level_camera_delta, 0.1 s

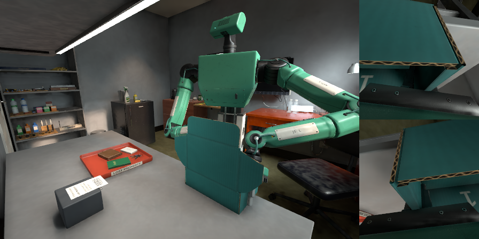R 53 401 644, -36 86 -35, 73 3 -69, 9. L 216 399 478, -27 84 -48, 71 -16 -69, 20. Base. Camera 429, 0 23 97, 100 2 0

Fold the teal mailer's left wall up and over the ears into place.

R501508501499498503491 L500521498499499500498 B500500500
